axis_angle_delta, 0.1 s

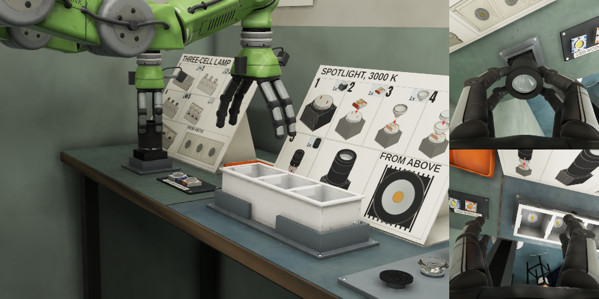R 503 -158 161, 4 3 -100, 17 -98 -3, 126, tips 18 -74 147, 18 74 147, -18 74 147, -18 -74 147. L 498 234 104, 0 0 -100, -45 -89 0, 42, tips 20 29 145, 18 -29 146, -18 -28 146, -18 29 146. Camera -249 -1058 346, 59 78 -20, 80 -60 1

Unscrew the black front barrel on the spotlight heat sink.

right position: 0.0 0.0 0.0
left position: 0.0 -0.1 0.0; rotation: 0.00 0.00 1.00 27.8; gripper: 2.7; thumb: -0.1 -3.5 -1.5; index: 0.0 4.8 -2.6; middle: 0.0 4.7 -2.6; ring: 0.0 -4.8 -2.6
